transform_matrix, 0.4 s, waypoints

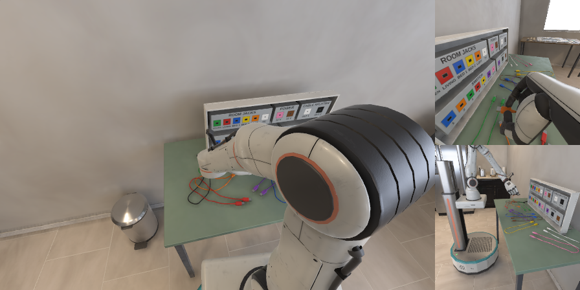R 562 14 151, 56 6 -83, 12 -99 1, 0, tips 22 52 154, 26 82 157, 9 64 89, -14 61 80, -31 59 72. Base. Camera 22 149 779, 71 -7 -70, -10 -100 0
matrix: 0.821 0.122 0.558 0.562 0.106 -0.993 0.060 0.014 0.562 0.010 -0.827 0.151; gripper: 0.000; thumb: 0.022 0.052 0.154; index: 0.026 0.082 0.157; middle: 0.009 0.064 0.089; ring: -0.014 0.061 0.080; little: -0.031 0.059 0.072
base: 0.000 0.000 0.000

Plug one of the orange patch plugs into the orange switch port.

matrix: 0.820 0.122 0.559 0.562 0.107 -0.992 0.060 0.013 0.562 0.010 -0.827 0.104; thumb: 0.029 0.084 0.134; index: 0.033 0.048 0.133; ring: -0.015 0.061 0.079
